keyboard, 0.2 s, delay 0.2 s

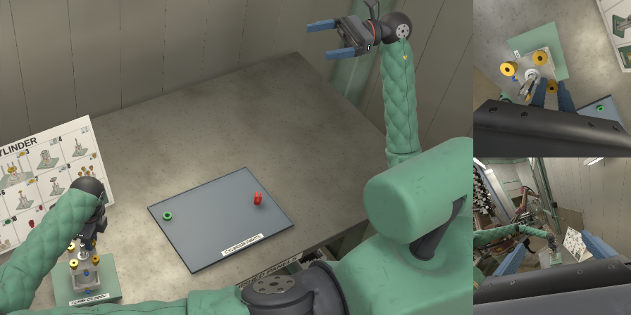R 325 975 1335, -95 7 -31, -30 6 95, 110. L -224 1500 1048, 0 100 0, 23 0 97, 21. Base. Camera 1656, 8 73 68, 99 -12 0

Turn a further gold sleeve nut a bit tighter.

L> s1 e24 x21
